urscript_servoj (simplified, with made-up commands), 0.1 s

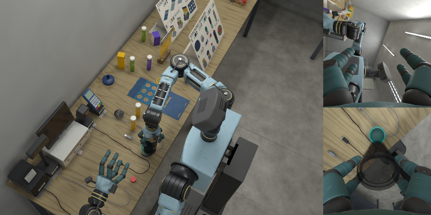R joints 91 23 -97 123 87 -84 -126, 312 -15 237, 0 0 -100, -69 -72 0, 59, tips 19 -36 130, 19 39 131, -19 37 131, -19 -33 131. L joints -14 46 43 122 -24 81 -33, 315 265 533, 8 -98 20, 32 22 92, 86, tips 19 51 131, 19 -51 131, -19 -51 131, -19 51 131. Torso joints 861. Base. Camera -7 694 1737, 20 -51 -84, -88 -47 7
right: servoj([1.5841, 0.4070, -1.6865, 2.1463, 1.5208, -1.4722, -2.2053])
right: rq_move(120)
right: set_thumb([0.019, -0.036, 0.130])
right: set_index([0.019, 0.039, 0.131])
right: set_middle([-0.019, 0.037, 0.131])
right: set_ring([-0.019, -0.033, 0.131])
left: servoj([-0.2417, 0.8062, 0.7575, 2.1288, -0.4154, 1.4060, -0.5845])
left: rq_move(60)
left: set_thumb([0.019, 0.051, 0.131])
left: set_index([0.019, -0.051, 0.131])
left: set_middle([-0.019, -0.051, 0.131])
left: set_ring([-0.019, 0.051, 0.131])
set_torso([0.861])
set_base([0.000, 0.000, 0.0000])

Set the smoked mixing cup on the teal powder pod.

right: rq_move(154)
right: set_thumb([0.018, -0.002, 0.120])
right: set_index([0.021, -0.014, 0.108])
right: set_middle([-0.017, -0.014, 0.108])
right: set_ring([-0.017, 0.016, 0.107])
left: servoj([-0.3922, 0.7681, 0.6148, 2.1267, -0.3474, 1.2980, -0.3651])
left: rq_move(59)
left: set_thumb([0.019, 0.051, 0.130])
set_base([0.000, 0.000, -0.0004])
